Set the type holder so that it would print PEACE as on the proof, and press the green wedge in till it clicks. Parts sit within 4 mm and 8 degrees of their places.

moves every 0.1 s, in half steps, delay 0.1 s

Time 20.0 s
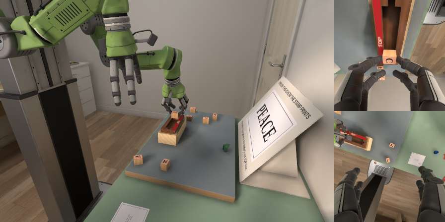C524 R475536372507599508502507400126t518426647i518574647m482574647r482426647e400503377 L511582439511593535405499532026t518521647i518478647m482484646r482516646e442524463

L497516501
L497512501
L499510502t500494498i500508498m500503499r500497499
L498508503t500492497i500510497m500505498r500495498
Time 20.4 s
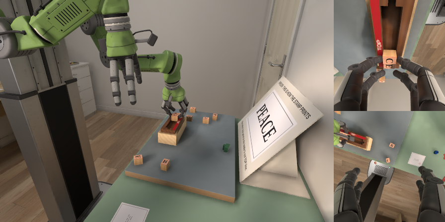C524 R475536372507599508502507400126t518426647i518574647m482574647r482426647e400503377 L511585439511593536405499532026t518521647i518479647m482483646r482517646e442525463

L498504503i500511497m500505498r500494498
L498502503r500497499
Lt500493498
Li500510497
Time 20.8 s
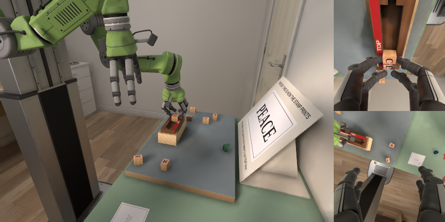C524 R475536372507599508502507400126t518426647i518574647m482574647r482426647e400503377 L511586440512593535405500532025t518520646i518479646m482488644r482512644e442525463

Lr500501500
Lt500495498i500507498m500499500
Lt500498499i500502499m500499500r500500501
Lt500501500i500499500r500500501
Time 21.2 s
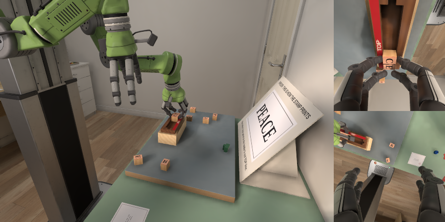C524 R475536372507599508502507400126t518426647i518574647m482574647r482426647e400503377 L511586440512593535405500532026t518521646i518479646m482488644r482512644e442526463

Lt500501500i500498500m500499500r500501500
Lt500502500i500498500m500498500r500502499
Lt500502500i500497500m500497500r500503499
Lt500506500i500493501m500492501r500509501
Lt500512500i500487501m500485502r500515502
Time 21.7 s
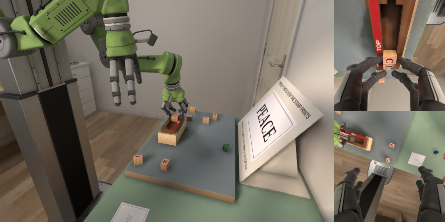C524 R475536372507599508502507400126t518426647i518574647m482574647r482426647e400503377 L511586440512593535405500532029t518523646i518477646m482486644r482514644e442526463

Lt500513500i500486501m500486502r500515502
Lt500507500i500486501m500490502
Lt500499500i500489501m500494501
Li500499500r500503500
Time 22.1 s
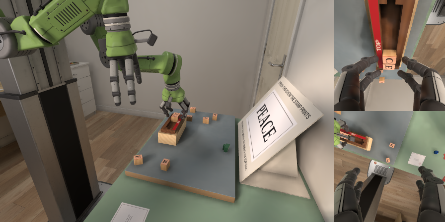C524 R475536372507599508502507400126t518426647i518574647m482574647r482426647e400503377 L511586440512593535405500532054t518535646i518465647m482471646r482529646e442526463

L500496500i500505500r500502501
L501482503i500507500
L503466511
L516462538
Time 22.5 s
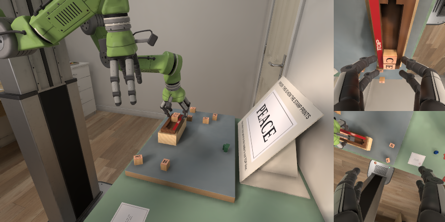C524 R476536372507599508502507400126t518426647i518574647m482574647r482426647e400503377 L511585440511593535405499532051t518533646i518466647m482468646r482532647e442525463

L533470568
L548488593
L556504607500502500500
L557514613498502499500
